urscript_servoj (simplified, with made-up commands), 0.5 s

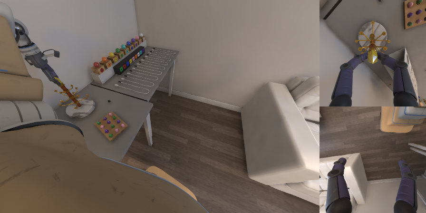R joints -22 139 31 113 -68 39 55, 340 -375 302, 0 0 -100, 0 100 0, 126, tips 0 -74 146, 0 74 147. L joints 138 55 99 45 71 52 -130, 194 752 236, 0 0 -100, -39 -92 0, 17, tips 0 17 146, 0 -17 146. Torso joints 480. Base. Head 32 50. Camera 87 43 585, 54 34 -77, 53 -85 0
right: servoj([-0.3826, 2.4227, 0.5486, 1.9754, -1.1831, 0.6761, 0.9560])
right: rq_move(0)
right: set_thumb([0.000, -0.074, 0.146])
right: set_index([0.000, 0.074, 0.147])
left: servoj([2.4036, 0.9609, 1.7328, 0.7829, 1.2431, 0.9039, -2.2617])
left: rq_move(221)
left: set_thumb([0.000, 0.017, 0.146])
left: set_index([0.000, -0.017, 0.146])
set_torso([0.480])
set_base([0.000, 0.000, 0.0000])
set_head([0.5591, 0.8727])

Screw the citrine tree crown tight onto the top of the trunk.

right: servoj([-0.3833, 2.4231, 0.5485, 1.9745, -1.1829, 0.6762, 0.9555])
left: servoj([2.4530, 0.9184, 1.7740, 0.8937, 1.0849, 0.9403, -1.9243])
left: rq_move(255)
left: set_thumb([0.000, -0.013, 0.128])
left: set_index([0.000, 0.026, 0.118])
set_base([0.000, 0.000, -0.0003])
set_head([0.5572, 0.8732])
